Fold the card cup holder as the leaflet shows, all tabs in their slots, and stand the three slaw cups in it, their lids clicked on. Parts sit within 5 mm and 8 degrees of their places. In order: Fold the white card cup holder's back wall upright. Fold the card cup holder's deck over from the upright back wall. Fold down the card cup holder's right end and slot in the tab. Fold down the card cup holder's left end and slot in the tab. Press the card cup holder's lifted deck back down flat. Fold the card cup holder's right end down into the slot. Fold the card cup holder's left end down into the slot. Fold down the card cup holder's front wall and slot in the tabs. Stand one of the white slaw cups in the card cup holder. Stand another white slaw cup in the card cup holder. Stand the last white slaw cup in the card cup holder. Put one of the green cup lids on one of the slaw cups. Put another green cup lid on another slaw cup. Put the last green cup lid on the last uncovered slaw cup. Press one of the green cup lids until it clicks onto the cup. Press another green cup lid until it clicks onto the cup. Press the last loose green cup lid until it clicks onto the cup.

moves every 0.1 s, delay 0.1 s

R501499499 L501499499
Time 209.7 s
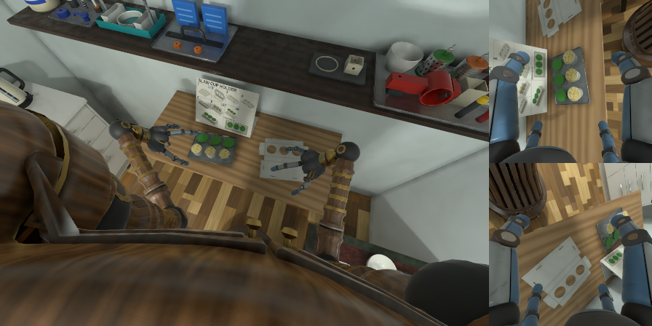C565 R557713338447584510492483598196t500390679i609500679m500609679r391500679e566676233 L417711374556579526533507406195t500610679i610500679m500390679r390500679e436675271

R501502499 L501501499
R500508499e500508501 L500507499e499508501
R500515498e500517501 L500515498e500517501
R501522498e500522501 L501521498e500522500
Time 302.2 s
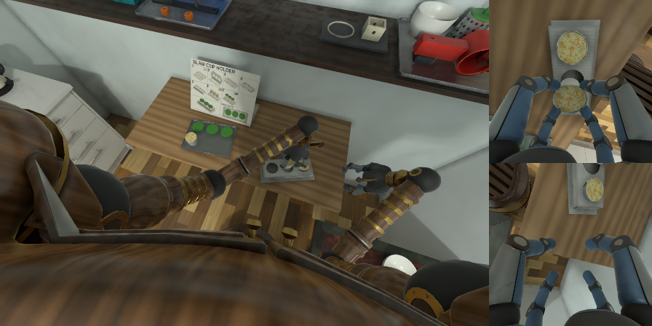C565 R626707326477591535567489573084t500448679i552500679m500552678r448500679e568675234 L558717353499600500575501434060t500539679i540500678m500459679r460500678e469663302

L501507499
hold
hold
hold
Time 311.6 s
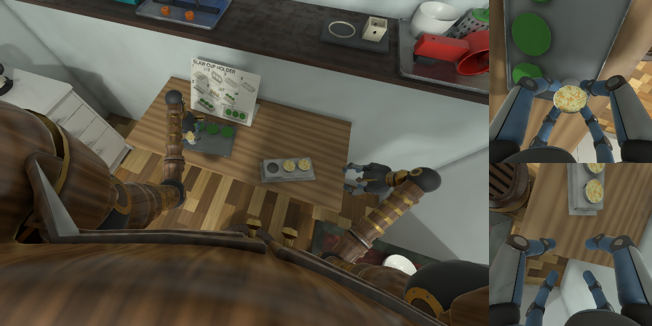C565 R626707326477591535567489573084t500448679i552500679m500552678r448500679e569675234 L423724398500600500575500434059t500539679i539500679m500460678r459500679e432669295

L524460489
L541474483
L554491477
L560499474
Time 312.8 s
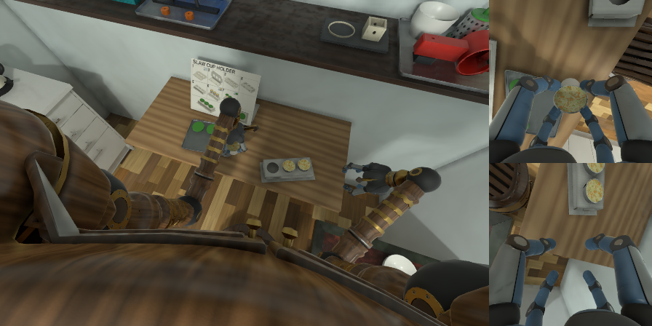C565 R626707326477591535567489573084t500448679i552500679m500552678r448500679e569675235 L491713370499600500575501434059t500539679i539500679m500460678r460500679e448673281

L557500476
L558499476
L557499476
L553499477
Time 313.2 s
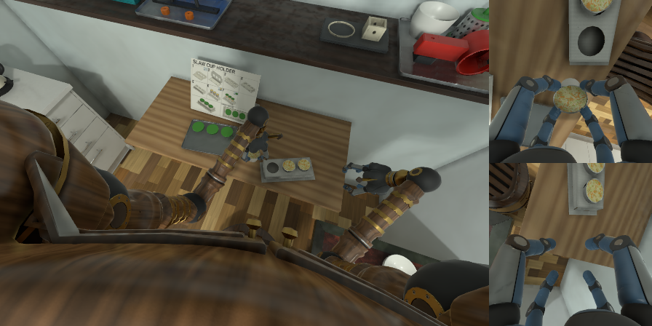C565 R626707326477591535567489573084t500448679i552500679m500552678r448500679e569675235 L517713360499600500575501434059t500539679i539500679m500460678r460500679e452672285

L548500479
L539503483
L530507487
L519510492
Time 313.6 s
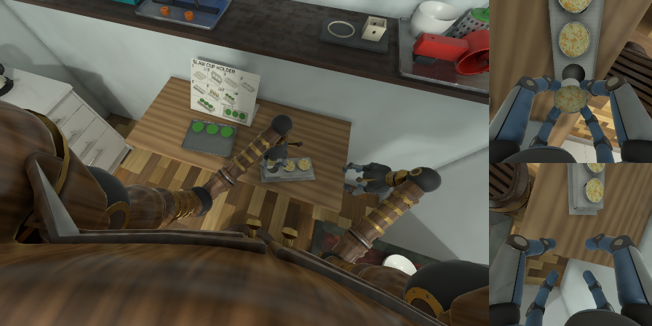C565 R626707326477591535567489573084t500448679i552500679m500552678r448500679e568675235 L535715352499600500575501434059t500539679i539500679m500460678r460500678e457670289

L508512496
L501508499
hold
hold
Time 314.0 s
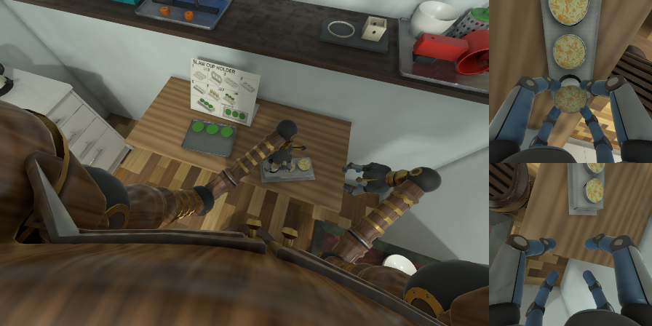C565 R626707326477591535567489573084t500448679i552500679m500552678r448500679e568675235 L538719351499600500575500434059t500539679i539500679m500460678r460500678e458670289

hold
hold
Lt500485493i478499491
hold
L498499500
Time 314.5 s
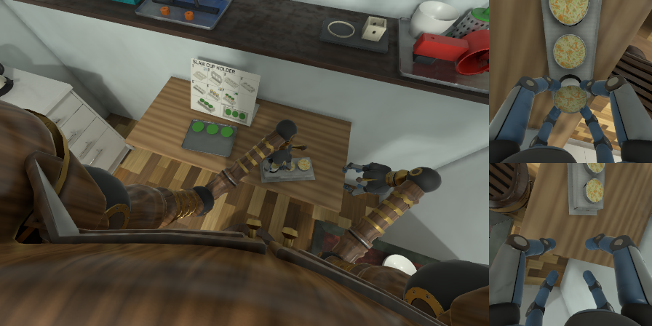C565 R626707326477591535567489573084t500448679i552500679m500552678r448500679e568675235 L538719352500600500575500434059t500538678i539499679m499459678r460500678e458671289

hold
hold
hold
L500507499
L500515500
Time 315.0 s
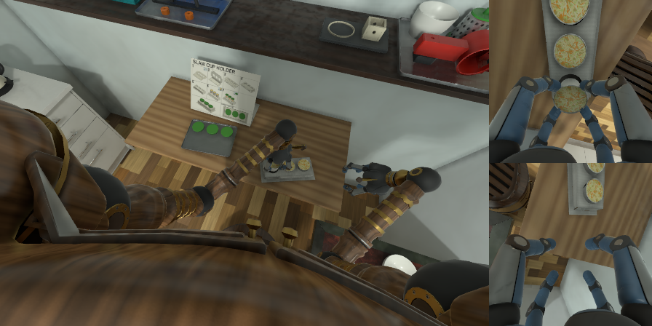C565 R626707326477591535567489573084t500448679i552500679m500552678r448500679e568675235 L538719352500600500575500434059t500538678i538499679m499459678r460500678e458671289

L500518500
L499519499
L498516499
L498512499
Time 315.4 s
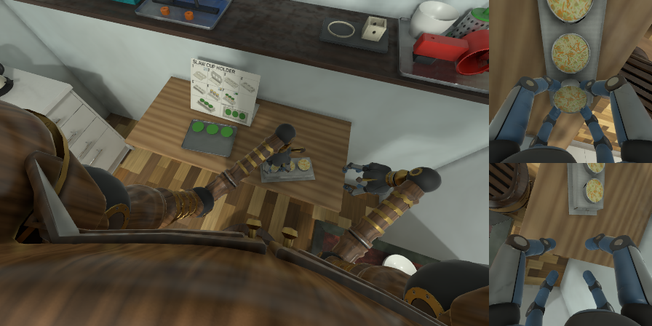C565 R626707326477591535567489573084t500448679i552500679m500552678r448500679e568675235 L538728352499600499575500434059t500538678i538499679m499459678r460500678e458671287

L499507499
L499503499
L499500500
hold
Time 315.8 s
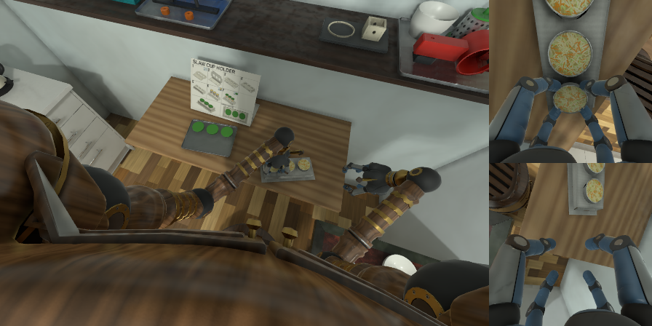C565 R626707326477591535567489573084t500448679i552500679m500552678r448500679e568675235 L538731352500600500575500434059t500538678i538499679m499459678r460500678e458671287

hold
Lt500493497i489500496m501511496r512500496
Lt500499500i499500500m500501500r501500500
Lt500501500i501500500m500499500r499500500
Lt500501500i501500500m500499500r499500500
Lt500502500i502500500m500498500r498500500
Lt500502500i502500500m500498500r498500500
L499500499t500509500i511500500m500491500r491500500
Lt500514500i519500500m501487500r487500500
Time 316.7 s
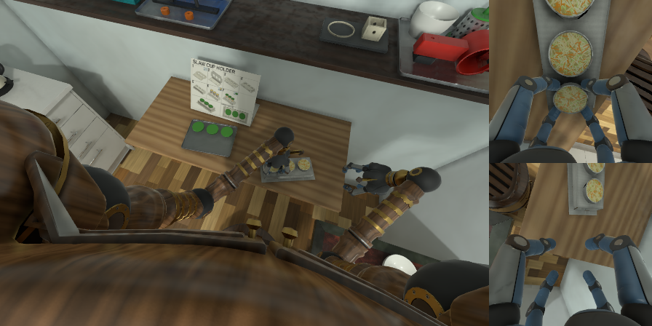C565 R626707326477591535567489573084t500448679i552500679m500552678r448500679e568675235 L538731352500600500575500434069t500544679i542499679m499455679r455500679e458671287

Lt500515500i524501499m501486500r487500500
Li521501499m501490500r491500500
Li515501499
Li499500500m500497500
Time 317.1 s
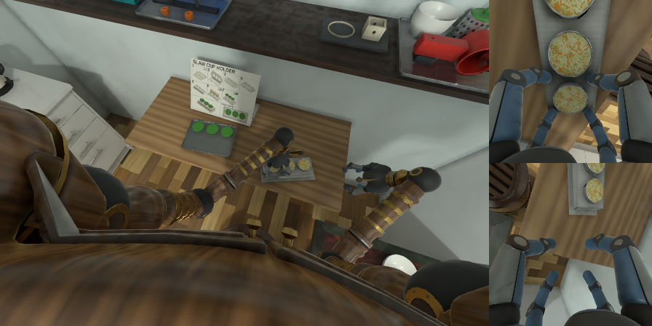C565 R626707326477591535567489573084t500448679i552500679m500552678r448500679e568675235 L538731352500600500575500434097t500558679i567500678m500442679r442500679e458671287

Li493500501m500498500r498500500
Li491500501m500498500
L498492500
L498478499i496500500m500501500e499498508
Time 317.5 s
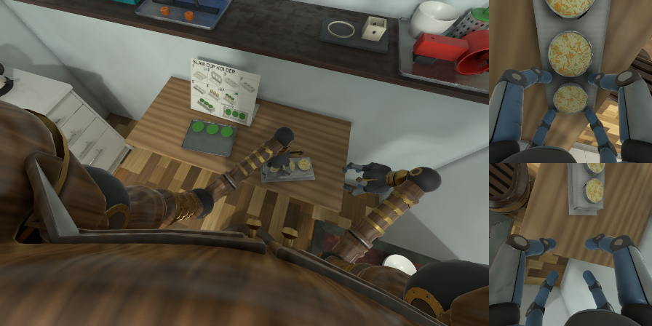C565 R626707326477591535567489573084t500448679i552500679m500552678r448500679e568675235 L538730352500600500575500434099t500559679i560500679m500440679r441500679e458671287

L492469506i499500500r501500500
L480469518
L469477529
L460489537
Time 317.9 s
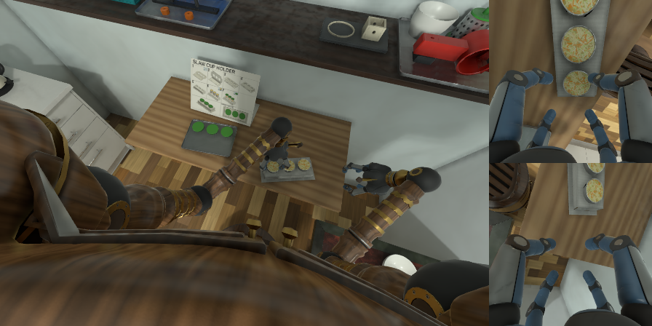C565 R626707326477591535567489573084t500448679i552500679m500552678r448500679e568675235 L530718359500600500575500434098t500559679i559500679m500441679r441500679e455670291

L456497541
L455499542
L456499541
L456499540
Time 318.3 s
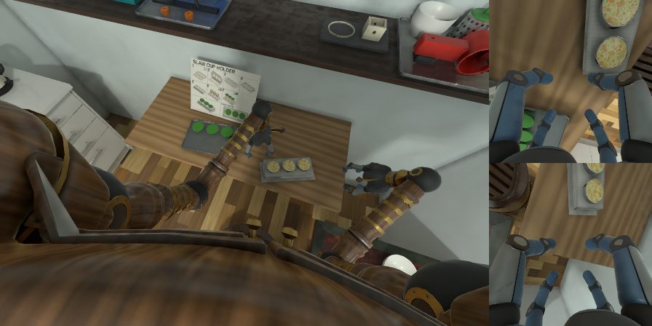C565 R626707326477591535567489573084t500448679i552500679m500552678r448500679e569675235 L512717377500600499575499434098t500559679i559500679m500441679r441500679e451669296

L456499540
L456499541e487491523
L456499541e486489525
L456499541e487488526
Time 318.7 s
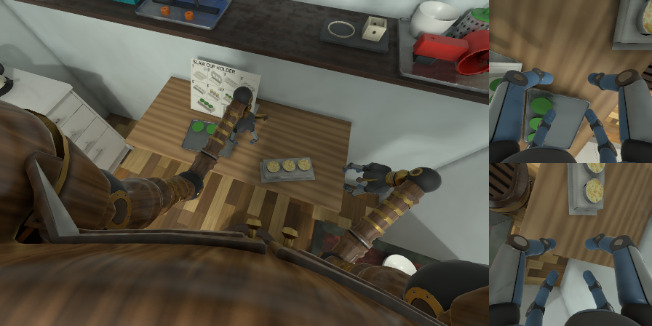C565 R626707326477591535567489573084t500448679i552500679m500552678r448500679e569675235 L492717396500600499575500434098t500559679i559500679m500441679r441500679e446666305

L457500540e487487526
L458503539
L465512532
L478525520
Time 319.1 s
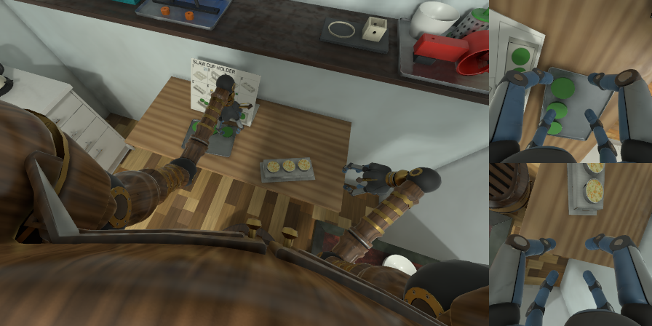C565 R626707325477591535567489573084t500448679i552500679m500552678r448500679e569675234 L475720412500600499575499434098t500559679i559500679m500441679r441500679e441660315

L490531508
L497527501
L501517498
L501507498
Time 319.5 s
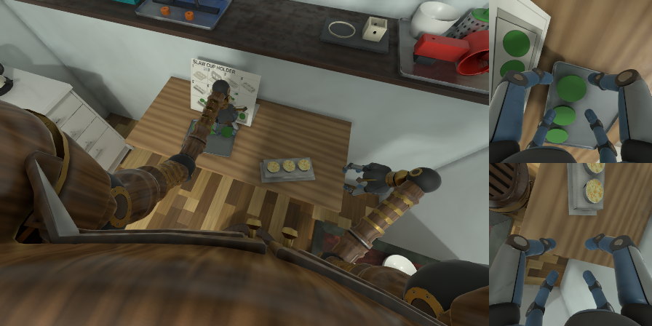C565 R626707325477591535567489573084t500448679i552500679m500552678r448500679e569675234 L472731415500600499575500434098t500559679i559500679m500441679r441500679e441660316

hold
hold
hold
hold
L501499498
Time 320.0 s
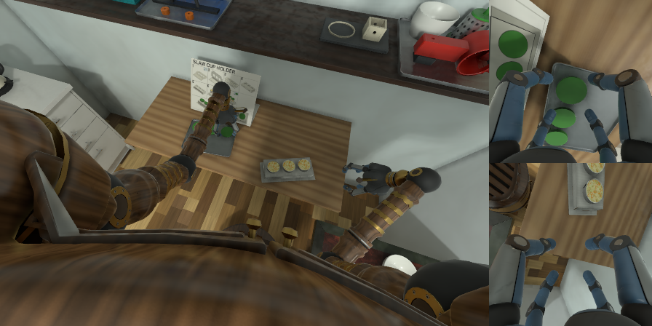C565 R626707325477591535567489573084t500448679i552500679m500552678r448500679e569675234 L472732415500600500575500434098t500559679i559500679m500441679r441500679e441660315

hold
hold
hold
L498507499500512500500t500495500i495500500m500505500r506500500
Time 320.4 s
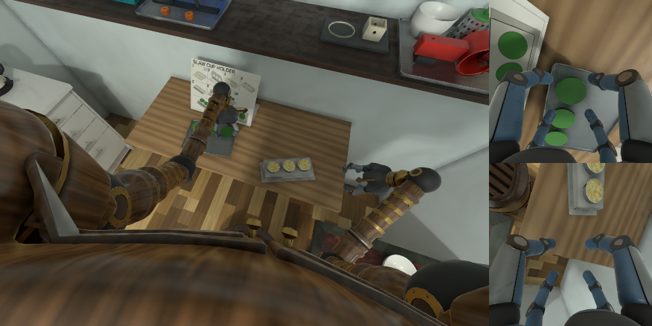C565 R626707326477591535567489573084t500448679i552500679m500552678r448500679e569675234 L473732415500600500575500434098t500559679i559500679m500441679r441500679e441660315

L496515499500522500500t500489500i489500500m500511500r511500500
L497517498500516500500t500488500i488500500m500512500r512500500
L499513499t500497500i497500500m500503500r502500500
L499508499t500497499i494500499m500506499r506500498
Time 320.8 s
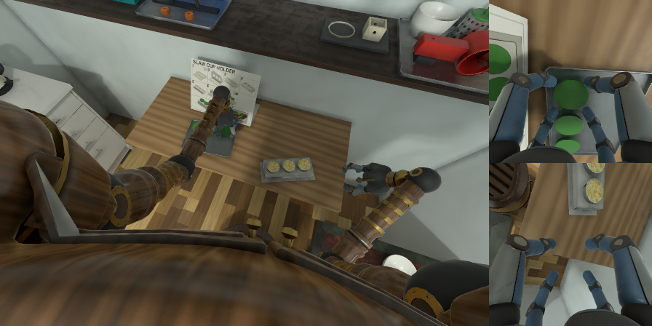C565 R626707325477591535567489573084t500448679i552500679m500552678r448500679e569675234 L472739414500600500559500420077t500548679i548500679m500451679r452500679e441660315

L499502499t500498500i498500500m500502500r503500500
Lt500496500i496500500m500504500r504500500
Lt500499500r501500500
Lt500497499i494500498m500506498r505500498
